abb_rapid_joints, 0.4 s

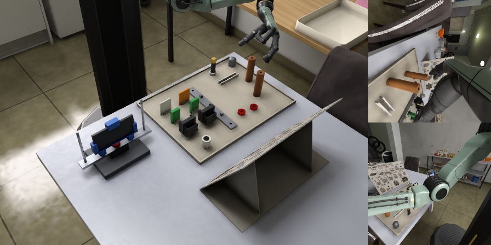R joints -95 44 54 -63 -107 25, 221 590 918, 49 -63 -61, 80 61 2, 115, tips 19 -13 147, 30 125 149, 8 122 150, -14 48 79. Torso joints 610. Base. Camera 1455 265 1778, -70 3 -71, 4 100 1
MoveAbsJ [-95.4,44.0,54.3,-62.9,-106.5,24.7], vmax, fine, tool0;
g_MoveTo 115.2;
Set_thumb [19.3,-12.9,147.5];
Set_index [30.3,124.8,149.1];
Set_middle [7.8,122.3,149.9];
Set_ring [-13.5,48.1,79.2];
Set_torso [609.5];
Set_base [0.0,0.0,0.0];

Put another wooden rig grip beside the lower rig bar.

MoveAbsJ [-95.0,43.5,56.8,-62.4,-106.6,23.8], vmax, fine, tool0;
g_MoveTo 108.6;
Set_thumb [19.3,-5.0,148.4];
Set_index [30.4,118.1,150.0];
Set_middle [8.0,121.1,150.1];
Set_ring [-13.5,48.1,79.3];
Set_base [0.1,0.0,0.0];
